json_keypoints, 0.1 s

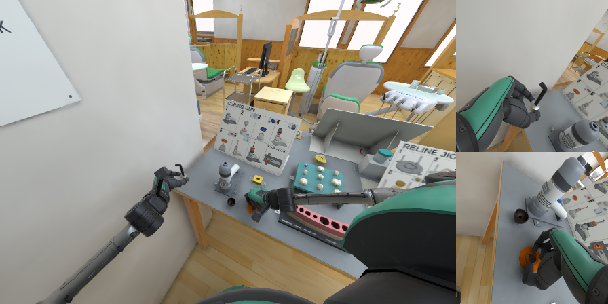R 365 -249 0, 0 0 -100, 97 23 0, 14, tips 17 25 107, 18 65 108, 7 43 66, -9 40 59, -21 40 53. L 479 2 179, 44 -70 -57, -85 -53 -1, 9, tips 15 -30 124, 15 -65 125, 7 -45 65, -10 -42 58, -22 -41 53. Base. Head -20 40. Camera 86 -29 610, 71 -26 -65, -34 -94 0
{"right": {"points": [365.1, -249.2, 120.0, 348.6, -253.3, 0.0, 382.0, -245.5, 0.0], "thumb": [17.1, 24.9, 106.9], "index": [17.8, 65.1, 108.1], "middle": [6.6, 43.5, 66.3], "ring": [-9.5, 39.8, 59.2], "little": [-21.1, 39.9, 53.3]}, "left": {"points": [426.1, 85.0, 246.9, 466.6, -6.3, 178.7, 491.5, 9.3, 179.0], "thumb": [14.9, -30.4, 124.5], "index": [15.0, -65.0, 125.1], "middle": [6.6, -44.7, 64.6], "ring": [-9.8, -42.0, 57.8], "little": [-21.5, -40.8, 52.5]}, "base": [0.0, 0.0, 0.000], "head": [-0.349, 0.699]}

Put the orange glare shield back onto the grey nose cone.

{"right": {"points": [371.0, -245.7, 143.7, 361.6, -248.7, 23.7, 380.7, -242.8, 23.7], "thumb": [16.8, 26.4, 105.4], "index": [17.7, 60.4, 106.3], "middle": [6.6, 44.5, 65.3], "ring": [-9.6, 40.4, 58.4], "little": [-20.9, 40.4, 52.6]}, "left": {"points": [426.0, 84.9, 247.1, 470.5, -3.9, 179.0, 487.5, 6.7, 179.1], "thumb": [14.9, -36.4, 122.6], "index": [16.0, -58.8, 124.0], "middle": [6.5, -44.8, 64.1], "ring": [-9.9, -42.0, 57.7], "little": [-21.2, -40.8, 52.7]}, "base": [0.1, 0.0, 0.000]}
